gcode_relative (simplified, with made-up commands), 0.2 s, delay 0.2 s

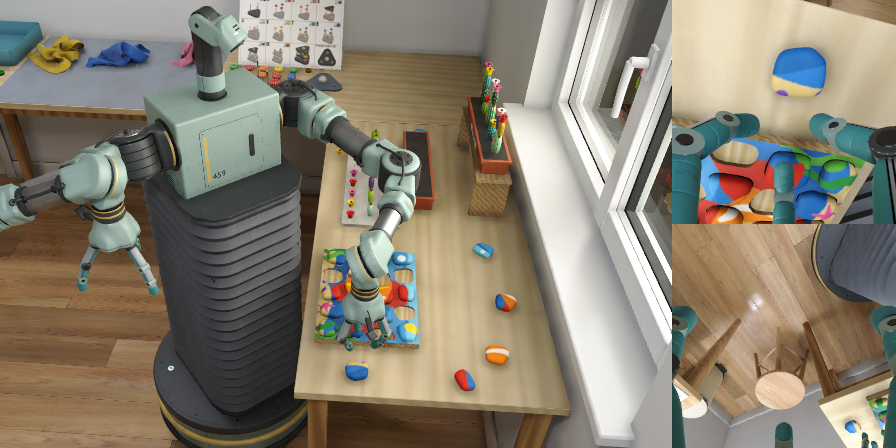R 279 -360 262, 0 0 -100, 17 99 0, 142, tips 0 -82 147, 71 41 147, -71 41 147. L 568 38 63, -1 0 -100, 4 -100 -1, 46, tips 0 32 146, 27 -15 146, -27 -16 146. Base. Camera 1298 -611 1181, -61 48 -63, 60 80 2

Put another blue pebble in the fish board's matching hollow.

T2 G91 G1 X4.3 Y-4.3 Z-2.6 A-0.2 B-0.4 C-0.8 S46.2
